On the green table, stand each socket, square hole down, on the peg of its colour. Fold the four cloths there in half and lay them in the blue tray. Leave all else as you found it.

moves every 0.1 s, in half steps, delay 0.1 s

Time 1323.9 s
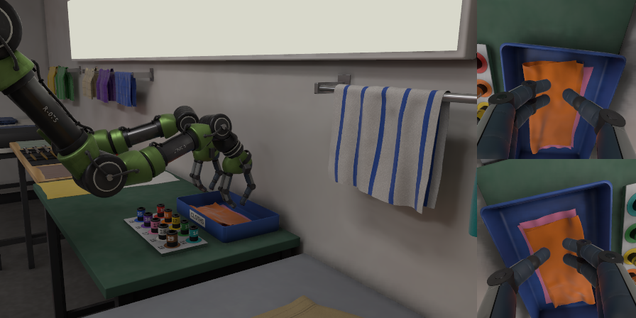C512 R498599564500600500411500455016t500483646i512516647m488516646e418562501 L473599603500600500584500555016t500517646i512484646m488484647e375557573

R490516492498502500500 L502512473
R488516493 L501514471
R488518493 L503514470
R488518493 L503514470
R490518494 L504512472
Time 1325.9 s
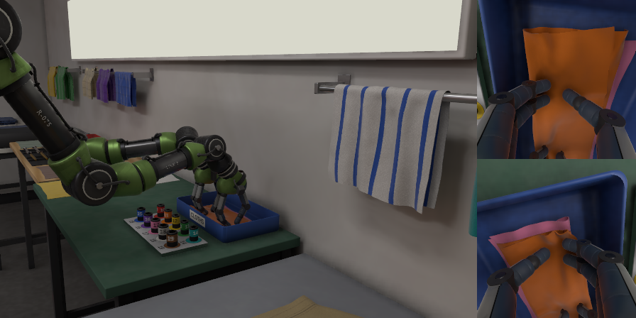C512 R494613561500600500410500456016t500483646i512516646m488516646e413566497 L475613589500600499584501555016t500517646i512484646m488484647e374559567

R498494499 L498494499
R498490499 L498488499
R498484499 L498478499502500500500
R498478500 L496470501
R498472500 L494464508
R498466500 L491462514
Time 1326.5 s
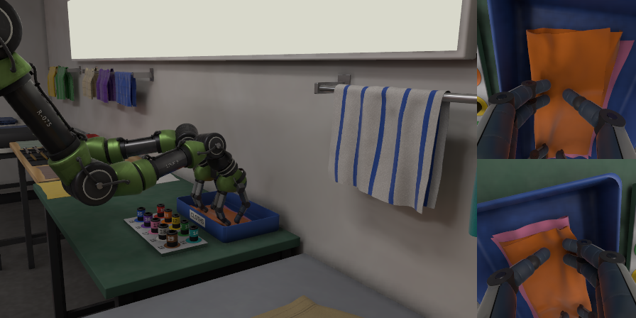C512 R494611561500600500410500456016t500483646i512516646m488516646e413566497 L475610589500600500584500555016t500517646i512484646m488484647e374559567

R500464498 L485464522
R500464498 L482466529
R501464498 L479470534
R499466496 L479472534
R501468496 L480476529
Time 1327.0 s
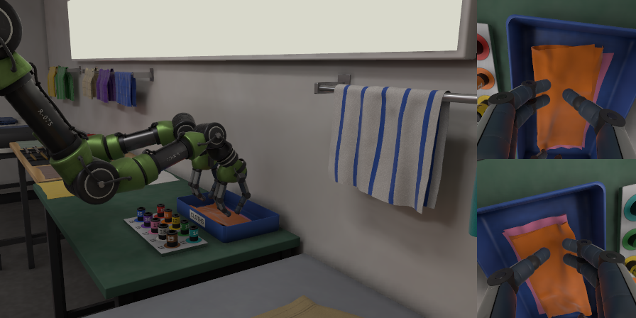C512 R494604561500600500410500456016t500483646i512516646m488516646e414565498 L472603594500600500584500555016t500517646i512484646m488484647e373560569

R499472496 L484478527
R500478498 L486482520
R500486498 L491488513
R500492500 L495492505
R498496500502500500500
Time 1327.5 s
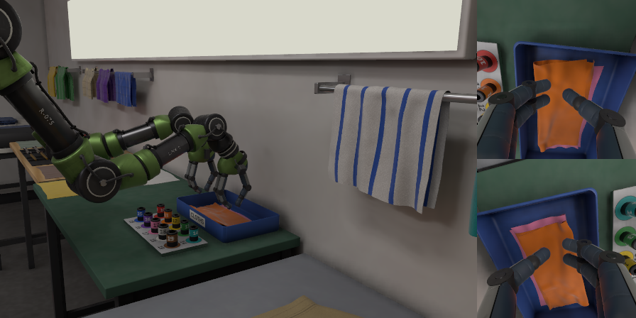C512 R495599560500600500410500456016t500483646i512516646m488516646e415564498 L469599599500600500584500555016t500517646i512484646m488484647e371560571

hold
hold
R498498499
hold
B500504500
B500511500
